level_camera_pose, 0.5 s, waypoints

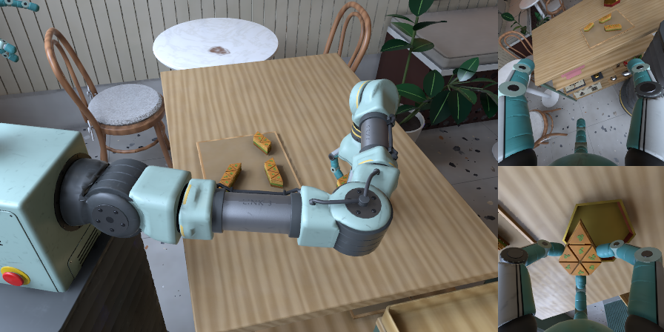R 238 669 693, -2 100 2, 62 3 -78, 52, tips 0 -35 137, 29 16 135, -29 16 135. L -550 413 938, 81 58 11, 22 -12 -97, 142, tips 0 82 147, 71 -41 147, -71 -41 147. Base. Camera 738, 0 66 75, 100 0 0
R560667423498600502562503422052t500500500i500500500m500500500 L362603485581558511522488403142t500500500i500500500m500500500 B500500500

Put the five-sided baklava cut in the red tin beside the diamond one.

R571670417499600501570502429038t500504499i495498499m505498499
